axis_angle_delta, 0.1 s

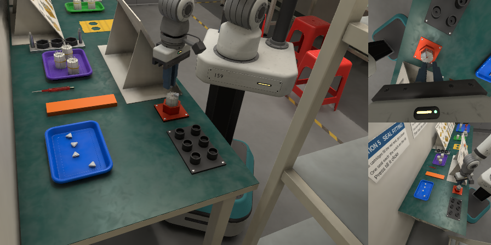R 359 -173 105, 0 -1 -100, 91 -41 1, 14. Camera 1114 -19 579, -77 -10 -62, -20 97 10

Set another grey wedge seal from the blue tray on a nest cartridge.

position: 0.1 0.1 -1.6; rotation: 0.02 0.09 1.00 0.3; gripper: 1.1
